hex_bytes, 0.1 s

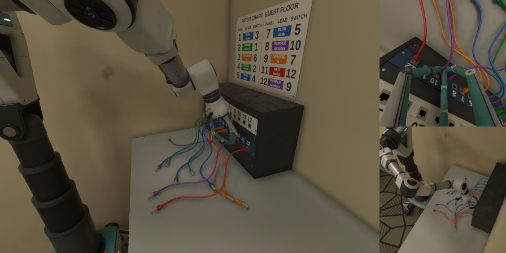R 143 345 625, 37 91 17, -41 0 91, 0, tips 0 -10 196, 4 0 200, 0 5 197. Base. Camera 1262, -3 40 92, 100 6 0

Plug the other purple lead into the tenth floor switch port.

82E8027F18008008009A1800800800800800800800800800800800800
